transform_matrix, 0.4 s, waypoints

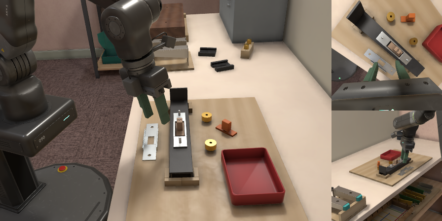R 617 -118 87, 18 7 -98, 91 -39 14, 47. Camera 889 -666 482, -35 77 -53, 92 38 -6
matrix: 0.375 0.909 0.179 0.617 0.917 -0.392 0.068 -0.118 0.132 0.139 -0.981 0.087; gripper: 0.047

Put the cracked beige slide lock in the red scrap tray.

matrix: 0.741 0.605 0.292 0.647 0.601 -0.791 0.115 -0.106 0.300 0.090 -0.950 0.093
